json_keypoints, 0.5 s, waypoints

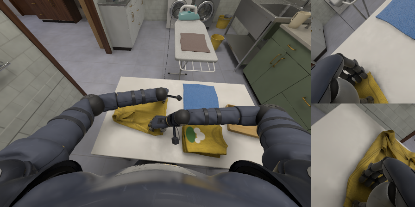R 323 -10 16, 1 2 -100, 18 98 2, 36, tips 15 21 124, 21 72 125, 4 72 125, -13 72 122, -28 74 110. L 551 -63 16, 2 0 -100, -97 23 -2, 36, tips 14 -22 124, 21 -72 125, 4 -73 125, -13 -71 122, -28 -73 110. Base. Head 0 57. Camera 119 0 632, 54 0 -84, 0 -100 0
{"right": {"points": [322.3, -12.7, 136.2, 317.9, -37.4, 15.6, 327.9, 17.2, 16.9], "thumb": [14.8, 21.1, 124.2], "index": [21.2, 71.7, 125.2], "middle": [3.8, 71.6, 125.1], "ring": [-12.5, 71.6, 121.8], "little": [-27.8, 73.8, 109.5]}, "left": {"points": [548.4, -62.5, 136.2, 524.3, -56.5, 15.5, 578.5, -69.6, 16.9], "thumb": [14.5, -21.9, 124.2], "index": [20.8, -72.5, 125.4], "middle": [4.3, -72.8, 125.2], "ring": [-12.7, -71.4, 122.1], "little": [-27.8, -73.3, 109.6]}, "base": [0.0, 0.0, 0.000], "head": [0.001, 0.999]}

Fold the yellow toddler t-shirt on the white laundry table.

{"right": {"points": [323.2, -10.8, 132.1, 322.1, -17.3, 11.9, 325.8, 2.4, 12.5], "thumb": [17.3, 51.9, 115.9], "index": [20.2, 54.9, 121.1], "middle": [3.8, 59.9, 123.0], "ring": [-12.5, 62.5, 121.8], "little": [-27.9, 64.7, 109.6]}, "left": {"points": [545.0, -61.4, 133.7, 538.3, -59.5, 13.5, 557.7, -64.0, 14.0], "thumb": [18.2, -52.4, 115.3], "index": [20.9, -54.5, 121.2], "middle": [4.3, -62.3, 123.0], "ring": [-12.6, -63.1, 122.1], "little": [-27.9, -65.1, 109.6]}, "base": [0.0, 0.0, 0.001], "head": [-0.002, 0.999]}
